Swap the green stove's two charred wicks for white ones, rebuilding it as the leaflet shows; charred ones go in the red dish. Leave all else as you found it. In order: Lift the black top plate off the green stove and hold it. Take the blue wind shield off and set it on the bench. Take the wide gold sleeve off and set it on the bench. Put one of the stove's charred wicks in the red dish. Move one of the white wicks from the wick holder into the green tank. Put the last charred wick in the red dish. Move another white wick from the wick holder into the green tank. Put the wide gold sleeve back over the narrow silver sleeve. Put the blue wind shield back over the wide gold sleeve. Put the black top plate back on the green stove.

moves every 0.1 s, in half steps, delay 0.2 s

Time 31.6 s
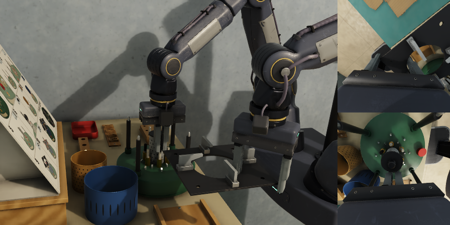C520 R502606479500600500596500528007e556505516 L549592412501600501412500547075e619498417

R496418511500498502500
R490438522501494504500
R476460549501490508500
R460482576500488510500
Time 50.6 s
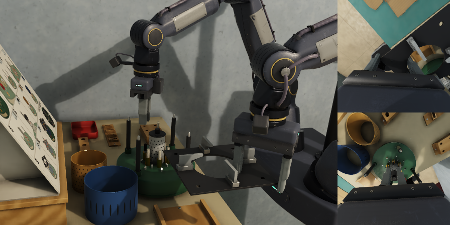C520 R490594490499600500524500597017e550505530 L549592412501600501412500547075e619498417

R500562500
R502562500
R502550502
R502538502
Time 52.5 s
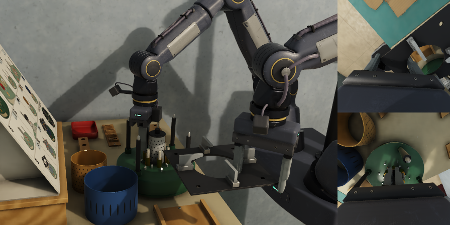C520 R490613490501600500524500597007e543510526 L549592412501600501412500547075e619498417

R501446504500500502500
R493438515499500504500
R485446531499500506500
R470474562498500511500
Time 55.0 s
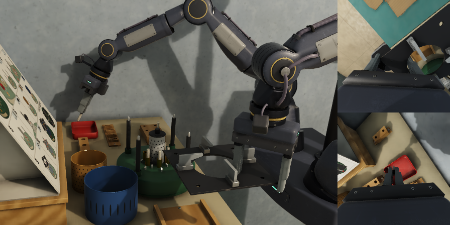C520 R432614557458590489520522595007e527525559 L549592412501600501412500547075e619498417

hold
R504498497498500500500
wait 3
R500510502
R500524502502500500500
R500536502
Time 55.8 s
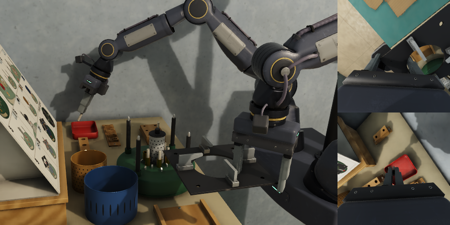C520 R433614556458590488520522595007e527525560 L549592412501600501412500547075e619498417

R502542500
R502538500
R502526500
R502510500
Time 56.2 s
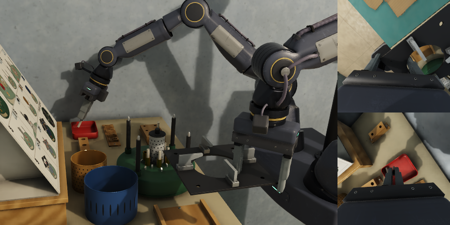C520 R432622557458590489520522595007e524529560 L549592412501600501412500547075e619498417

hold
R502498500
hold
R502498500500498500511
hold
R502496502
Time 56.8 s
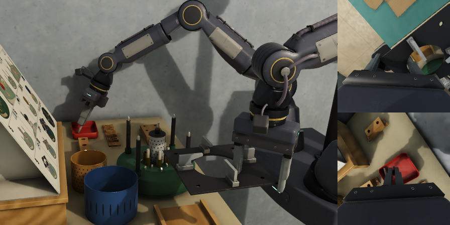C520 R432625556458590488520522596007e523530560 L549592412501600501412500547075e619498417

hold
R502494500
R502484500
R504472499
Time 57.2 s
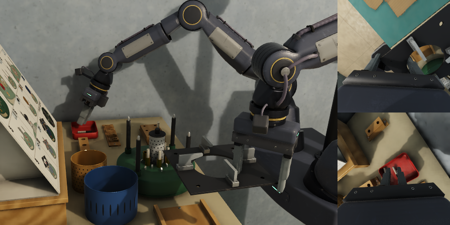C520 R432625557458590488520522596018e524530560 L549592412501600501412500547075e619498417

R514460502502502498500
R531456501503500493500
R562466504504500487500
R590480505505500481500
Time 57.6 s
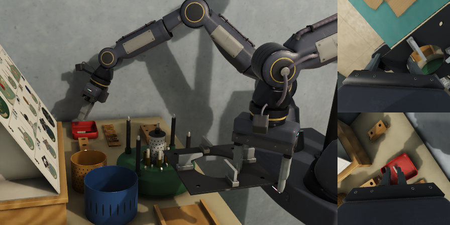C520 R434618557459591489520521596018e527525559 L549592412501600501412500547075e619498417

R609492506504500479500
R614498505504500479500
R619500506506500479500
R619500506506498477500
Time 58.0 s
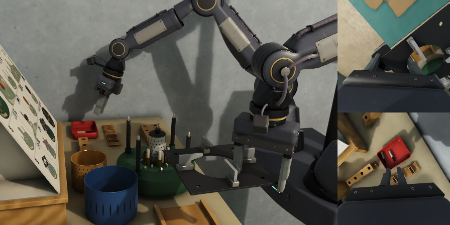C520 R453615558471595492523515596018e537515559 L549592412501600501412500547075e619498417

R615500507506498477500
R617500506506500477500
R611500505506500479500
R598500505505500481500
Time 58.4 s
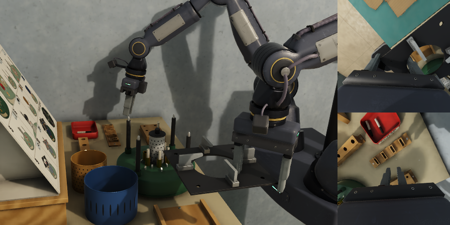C520 R478615559487599496524507597018e548507559 L549592412501600501412500547075e618498417

R572500504504500485500
R543498503503500491500
R520498501
hold
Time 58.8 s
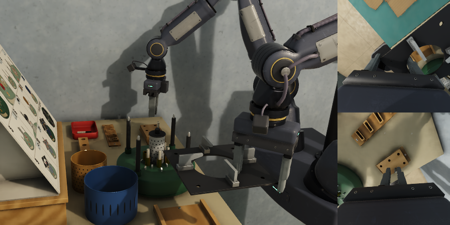C520 R496615560499600500524501597018e555504560 L549592412501600501412500547075e618498417

hold
R502500500
hold
hold
hold
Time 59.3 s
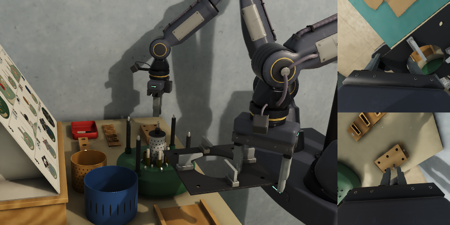C520 R498615560500600500524500597018e555503560 L549592412501600501412500547075e618498417

R502508502
R502520502
R504532499
R502536500
R502532500
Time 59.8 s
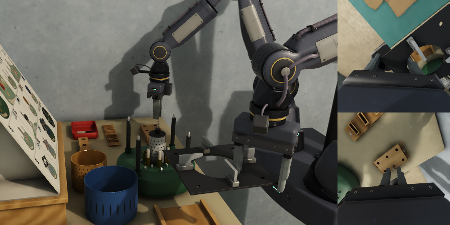C520 R498619560500600500524500597018e553505560 L549592412501600501412500547075e618498417

R502522500
R502512500500500500500
hold
hold
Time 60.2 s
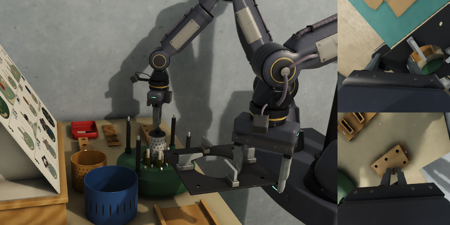C520 R498625560500600500524500597018e549507559 L549592412501600501412500547075e618498417

hold
R502498500500500500482
hold
hold
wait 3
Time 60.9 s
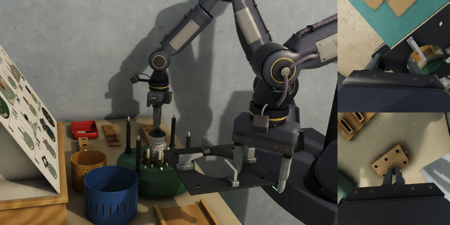C520 R498625560500600500524500597007e549507559 L549592412501600501412500547075e618498417

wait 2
R502486502
R502472502
R502454500
R502442498
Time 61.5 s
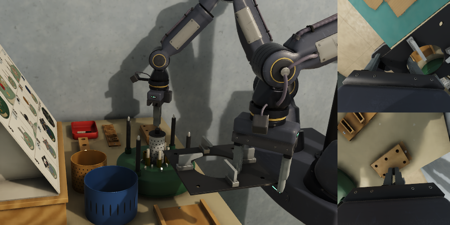C520 R498622560500600500524500597007e551506559 L549592412501600501412500547075e618498417

R500438486
R499440470
R494450442
R492460416
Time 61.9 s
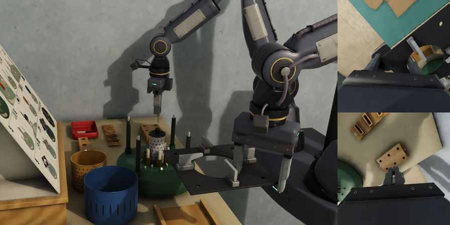C520 R497610557500600500524500597006e559502560 L549592412501600501412500547075e618498417

R490470404
R491472398
R491472398
R491472398
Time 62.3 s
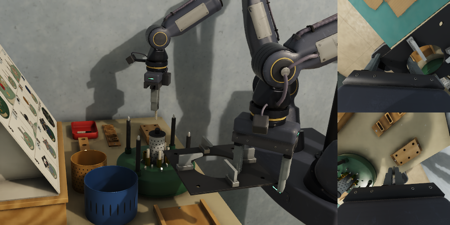C520 R495602537500600501524499597006e558501555 L549592412501600501412500547075e618498417

R489472398
R489472400
R491472400
R491474402
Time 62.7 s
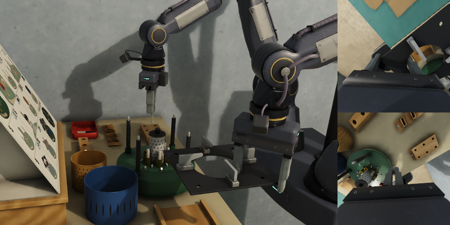C520 R492596515500600501524499597006e555502546 L549592412501600501412500547075e618498417

R490476406
R492478418
R496482440
R498488466
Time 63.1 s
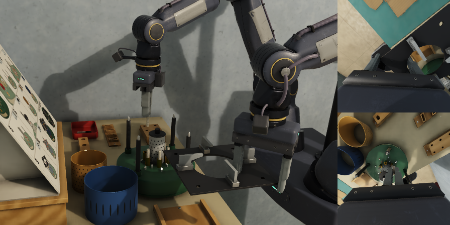C520 R490591495500600501524499597006e550504536 L549592412501600501412500547075e619498417

R500494486
hold
hold
R500498502
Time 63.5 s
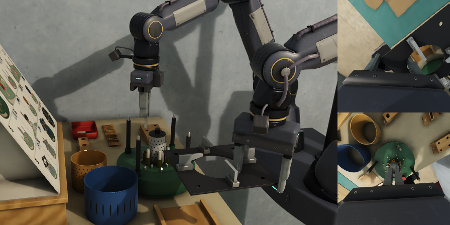C520 R490590490500600500524500597006e550504533 L549592412501600501412500547075e619498417

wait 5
R503500504
hold
hold
hold
R502512502
R502526502
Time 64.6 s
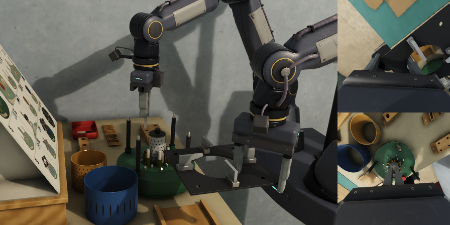C520 R490590490500600500524500597006e550504533 L549592412501600501412500547075e619498417

R502544502
R502558502
R502560502
R502552502
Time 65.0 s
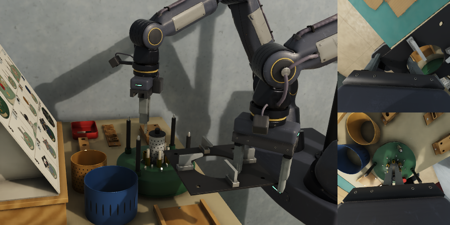C520 R490597490500600500524500597006e547506531 L549592412501600501412500547075e619498417

R502534500
R502522502
R502516502
R502514502
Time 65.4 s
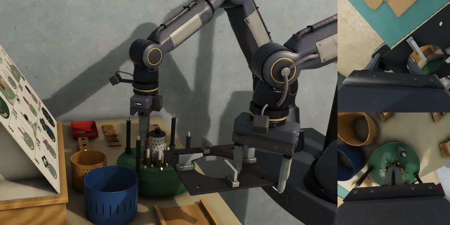C520 R490607490500600500524500597006e544508529 L549592412501600501412500547075e619498417

hold
hold
hold
R501510504
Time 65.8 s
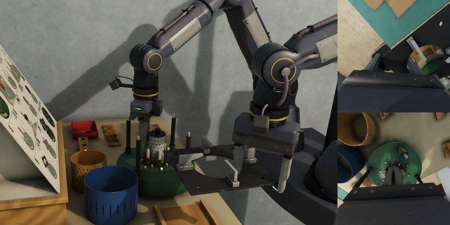C520 R490609490500600500524500597006e544509529 L549592412501600501412500547075e619498417

R501520504
R501526504
R502524502
R502516502
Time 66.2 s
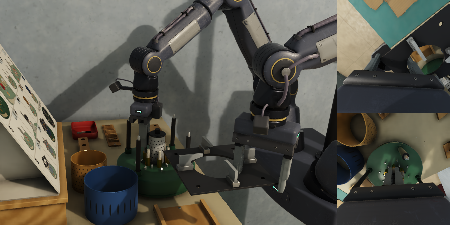C520 R490613490500600500524500597006e542510528 L549592412501600501412500547075e619498417

hold
hold
R500498502500500500500
hold
hold
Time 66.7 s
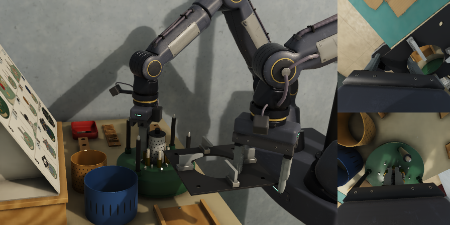C520 R490614490500600500524500597006e542510528 L549592412501600501412500547075e618498417

hold
R502500502500500502510
R503504504
R501506504
R500504502
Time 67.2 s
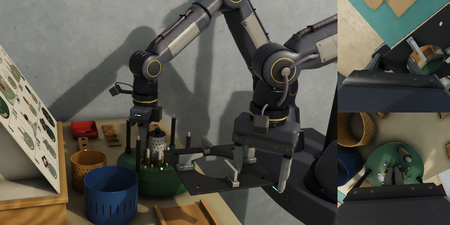C520 R490614490500600500524500597008e542510528 L549592412501600501412500547075e619498417

R502494500
R502480500
R502462502
R502442502
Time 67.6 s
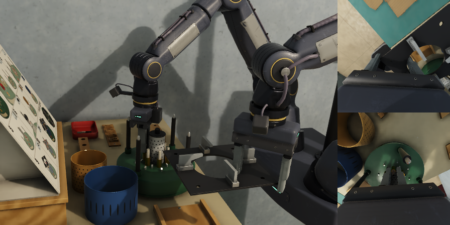C520 R490614490500600500524500597016e542510528 L549592412501600501412500547075e619498417

R496436501500496500500
R481450497500488500500
R461474495500482498500
R436496491500474498500
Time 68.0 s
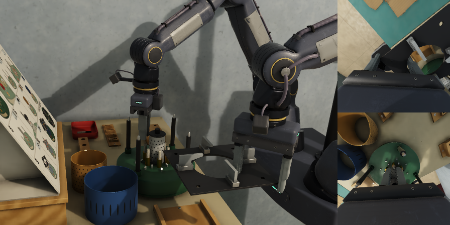C520 R489602490500600500522500598016e545507531 L549592412501600501412500547075e619498417

R415512488500466500500
R405520488500464502500
R402522486500462502500
R406522486500464500500
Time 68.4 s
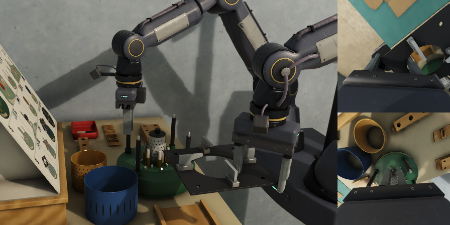C520 R474602488501600500501500600016e534517526 L549592412501600501412500547075e619498417

R421520487498468500500
R444514493498478502500
R467506498500488502500
R486500498
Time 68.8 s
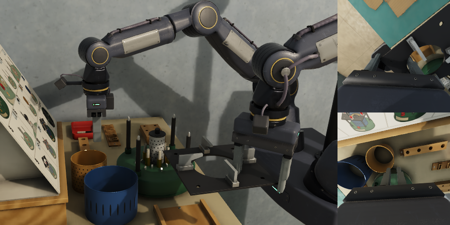C520 R455607485501600500477500597016e522532521 L549592412501600501412500547075e619498417

hold
hold
hold
hold
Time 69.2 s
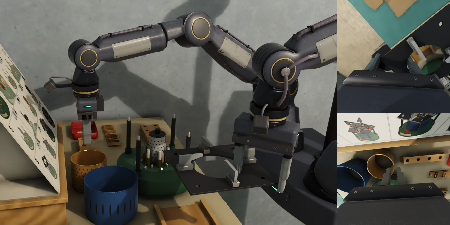C520 R452608484500600500474500596016e521535520 L549592412501600501412500547075e619498417

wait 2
R502512502498498500500
R503526504
R501538504
R502544502
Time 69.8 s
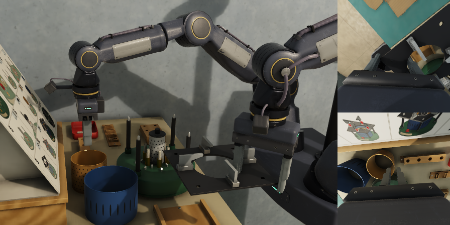C520 R452610484500600500473500596016e520535520 L549592412501600501412500547075e619498417

R502540502
R502530502
R502514502
R502504502
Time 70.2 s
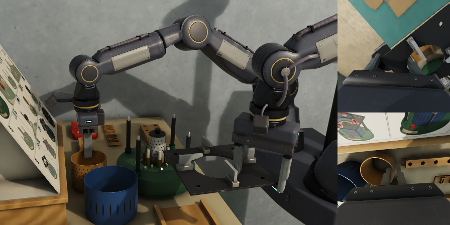C520 R452619484500600500473501596016e519538520 L549592412501600501412500547075e619498417

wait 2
R500498502500500502484
hold
R502498502500500500500
hold
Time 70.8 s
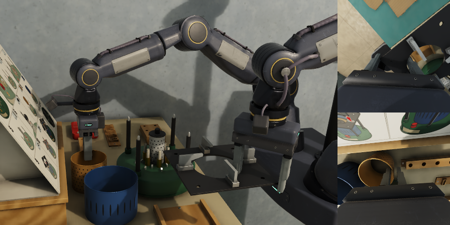C520 R452620485500600500473500596010e519538520 L549592412501600501412500547075e619498417

hold
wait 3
R502484500
R502464500
R502432502
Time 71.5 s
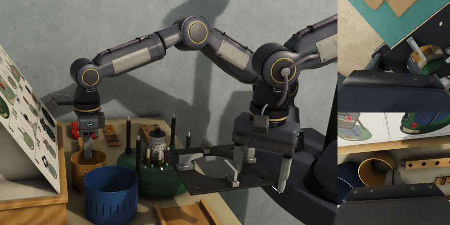C520 R452619485500600500473500596002e519538520 L549592412501600501412500547075e619498417

R505408503
R513396504
R526394508
R550406518
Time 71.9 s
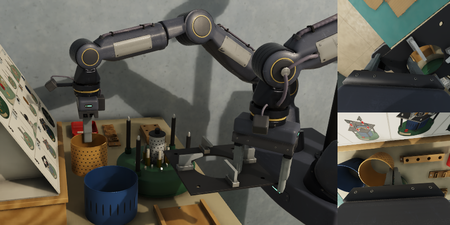C520 R453601485500600500473500596002e523531521 L549592412501600501412500547075e619498417

R573418526
R591434531
R597446532
R601454533
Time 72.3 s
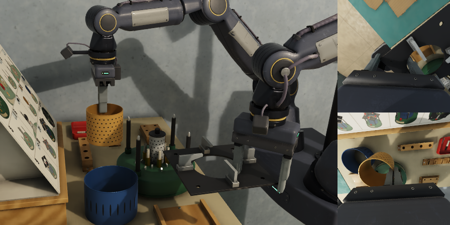C520 R467584489499600500473500596002e535515529 L549592412501600501412500547075e619498417

R601458535
R595468532
R582480527
R554498517
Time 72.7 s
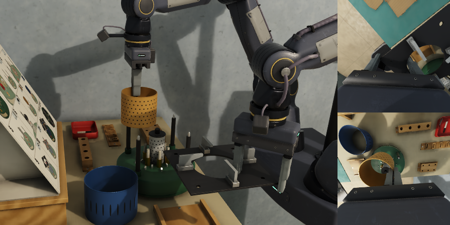C520 R488575496499600500473500596002e552503541 L549592412501600501412500547075e619498417

R530512511
R513512504
R504504501
hold
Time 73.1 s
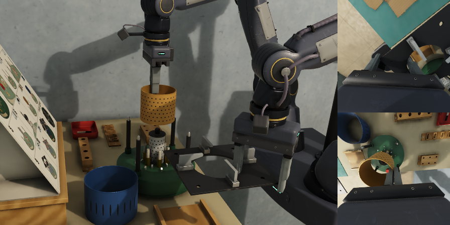C520 R496576499500600500473500596002e557501545 L549592412501600501412500547075e618498417

hold
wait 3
R502510502
R504526501
R502548500
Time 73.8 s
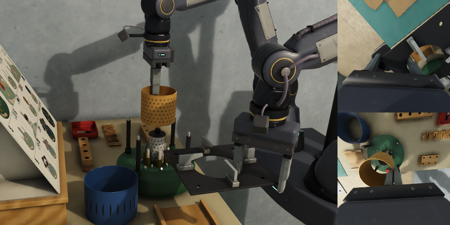C520 R496577499500600500473500596002e557501545 L549592412501600501412500547075e619498417

R502566500
R502578502
R502576502
R502570502
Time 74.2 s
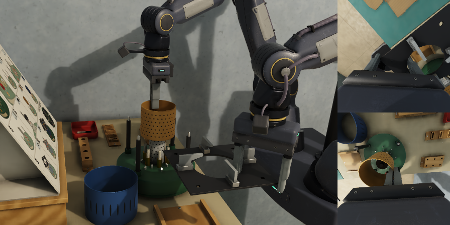C520 R496591499500600500473500596002e553502543 L549592412501600501412500547075e619498417

R502558502
R502542502
R502528502
R502520502
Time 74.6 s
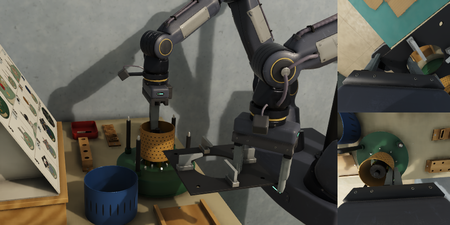C520 R496604499500600500473500596002e549504540 L549592412501600501412500547075e619498417

R502516502
R502510502
hold
hold
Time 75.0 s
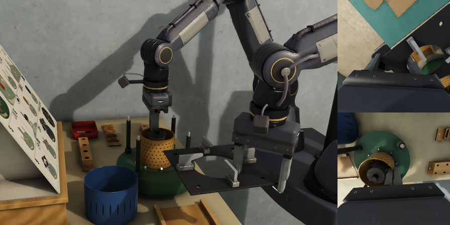C520 R496607499500600500473500596002e548505540 L549592412501600501412500547075e619498417

R500498502
hold
hold
hold
R502500502500500500514
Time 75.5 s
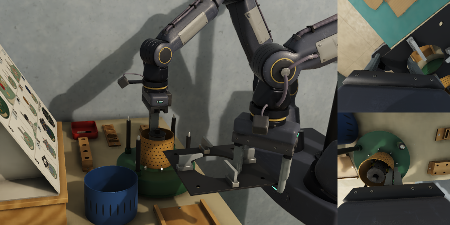C520 R496607499500600500473500596002e547505540 L549592412501600501412500547075e618498417

hold
R502502502
hold
hold
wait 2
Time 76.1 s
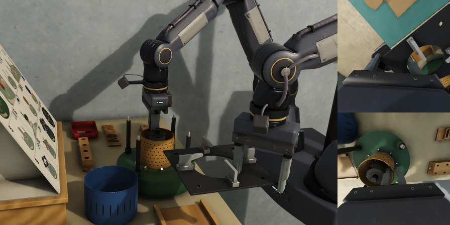C520 R496608499500600500473500596016e547505539 L549592412501600501412500547075e619498417

R502488502
R502474502
R500458498
R497448494
R486458478
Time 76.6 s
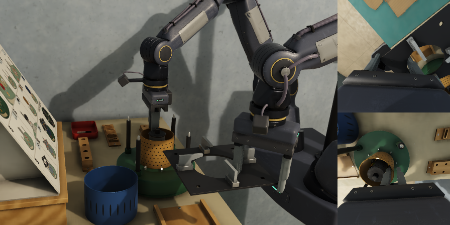C520 R496604499500600500473500596016e549504541 L549592412501600501412500547075e619498417

R472478456
R458502434
R445516418
R440522413
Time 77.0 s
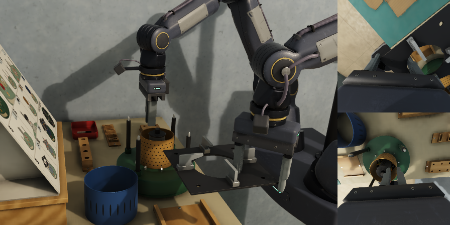C520 R491597492500600500473500596016e545507535 L549592412501600501412500547075e619498417

R440524409
R442524411
R445522416
R457516436
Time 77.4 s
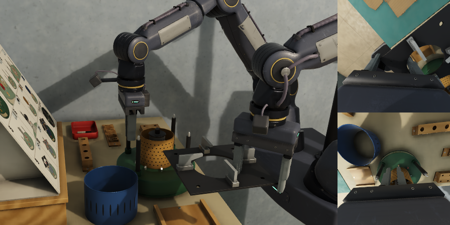C520 R478602473501600500473500596016e534519518 L549592412501600501412500547075e619498417

R473510460
R487504482
R495500495
hold
